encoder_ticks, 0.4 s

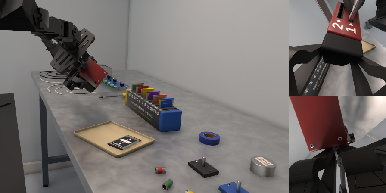R joints 63 36 59 0 28 -56, 370 150 194, 38 75 -54, -70 -15 -70, 4. L joints 15 18 126 112 72 -11, 425 190 141, 24 -97 -3, -70 -15 -70, 48. Camera 158 -710 326, 45 85 -25, 89 -45 6
2770,2453,2723,2044,2362,1413,4,2214,2248,3477,3326,2867,1924,48

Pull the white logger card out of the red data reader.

2755,2450,2757,2195,2318,1266,0,2215,2255,3480,3322,2864,1919,38
